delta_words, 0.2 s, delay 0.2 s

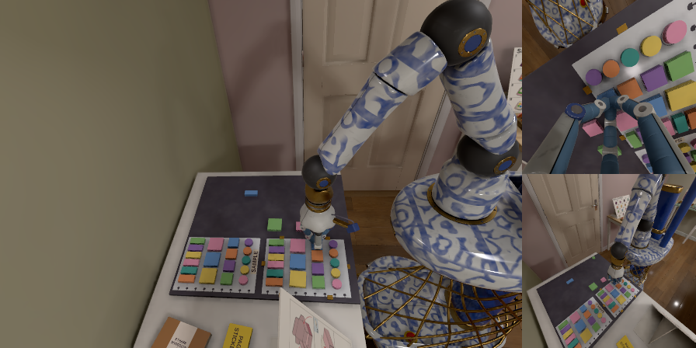R 77 684 462, 0 100 0, -90 0 -43, 0, tips 0 -5 146, 7 3 146, -3 5 146. Base. Camera 715, -7 68 73, 99 11 0

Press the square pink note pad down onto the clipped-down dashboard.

R left 37 up 5 near 1 tipaway 0 open 28t500522486i473486479m526482478 B500500500
